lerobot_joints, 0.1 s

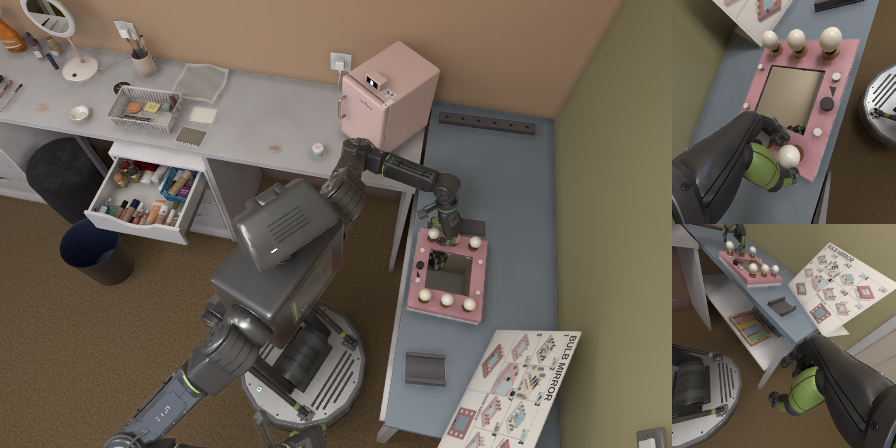R joints -40 57 21 135 86 -61 -24, 236 -243 120, -18 20 -96, 65 76 3, 26, tips 15 18 124, 15 75 126, 6 43 74, -10 40 66, -21 39 59. L joints -38 50 38 117 64 -83 -18, 246 469 88, -34 10 -93, -89 27 36, 43, tips 15 -18 124, 24 -76 125, 7 -76 125, -10 -40 66, -21 -39 60. Torso joints 444. Base. Camera 367 -319 1441, -26 41 -87, 84 54 0
{"right_j1.pos": -40.4, "right_j2.pos": 56.9, "right_j3.pos": 21.1, "right_j4.pos": 135.1, "right_j5.pos": 85.7, "right_j6.pos": -61.4, "right_j7.pos": -24.5, "right_grip.pos": 28, "right_thumb_x.pos": 14.8, "right_thumb_y.pos": 18.0, "right_thumb_z.pos": 124.3, "right_index_x.pos": 15.0, "right_index_y.pos": 75.4, "right_index_z.pos": 125.7, "right_middle_x.pos": 6.4, "right_middle_y.pos": 43.4, "right_middle_z.pos": 74.0, "right_ring_x.pos": -9.9, "right_ring_y.pos": 39.7, "right_ring_z.pos": 65.7, "right_little_x.pos": -21.0, "right_little_y.pos": 39.2, "right_little_z.pos": 59.4, "left_j1.pos": -37.5, "left_j2.pos": 49.8, "left_j3.pos": 38.3, "left_j4.pos": 116.6, "left_j5.pos": 64.4, "left_j6.pos": -82.8, "left_j7.pos": -17.7, "left_grip.pos": 44, "left_thumb_x.pos": 15.1, "left_thumb_y.pos": -18.1, "left_thumb_z.pos": 124.2, "left_index_x.pos": 23.8, "left_index_y.pos": -75.7, "left_index_z.pos": 125.1, "left_middle_x.pos": 6.8, "left_middle_y.pos": -75.6, "left_middle_z.pos": 125.0, "left_ring_x.pos": -9.8, "left_ring_y.pos": -39.8, "left_ring_z.pos": 66.2, "left_little_x.pos": -21.4, "left_little_y.pos": -39.3, "left_little_z.pos": 59.8, "t1.pos": 443.8, "forward.pos": 0.0, "left.pos": 0.0, "turn_left.pos": 0.0}

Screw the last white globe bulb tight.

{"right_j1.pos": -40.4, "right_j2.pos": 56.9, "right_j3.pos": 21.2, "right_j4.pos": 135.1, "right_j5.pos": 85.7, "right_j6.pos": -61.4, "right_j7.pos": -24.5, "right_grip.pos": 27, "right_thumb_x.pos": 14.8, "right_thumb_y.pos": 17.5, "right_thumb_z.pos": 124.3, "right_index_x.pos": 15.0, "right_index_y.pos": 75.1, "right_index_z.pos": 125.7, "right_middle_x.pos": 6.4, "right_middle_y.pos": 43.4, "right_middle_z.pos": 74.2, "right_ring_x.pos": -9.9, "right_ring_y.pos": 39.8, "right_ring_z.pos": 65.8, "right_little_x.pos": -21.6, "right_little_y.pos": 39.2, "right_little_z.pos": 59.0, "left_j1.pos": -37.5, "left_j2.pos": 50.1, "left_j3.pos": 38.1, "left_j4.pos": 116.6, "left_j5.pos": 64.3, "left_j6.pos": -82.8, "left_j7.pos": -17.8, "left_grip.pos": 42, "left_thumb_x.pos": 15.0, "left_thumb_y.pos": -21.2, "left_thumb_z.pos": 124.2, "left_index_x.pos": 23.8, "left_index_y.pos": -73.3, "left_index_z.pos": 125.1, "left_middle_x.pos": 6.8, "left_middle_y.pos": -73.1, "left_middle_z.pos": 124.9, "left_ring_x.pos": -9.9, "left_ring_y.pos": -39.9, "left_ring_z.pos": 65.5, "left_little_x.pos": -21.2, "left_little_y.pos": -39.3, "left_little_z.pos": 59.8, "t1.pos": 443.8, "forward.pos": 0.0, "left.pos": 0.0, "turn_left.pos": 0.0}
